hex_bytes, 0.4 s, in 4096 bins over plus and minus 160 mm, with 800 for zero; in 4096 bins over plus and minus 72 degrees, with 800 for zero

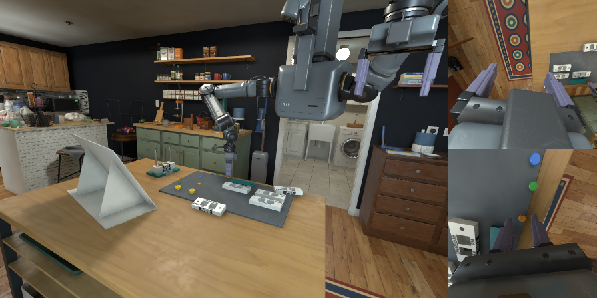R 42 388 1091, 0 100 0, 4 0 100, 34. L 336 -38 432, 0 100 0, -73 0 69, 94. Base. Camera 432, 1 23 97, 100 -5 0

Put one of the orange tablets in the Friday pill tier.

7FF7FC8B3800800800A34800800800800800800000800800800
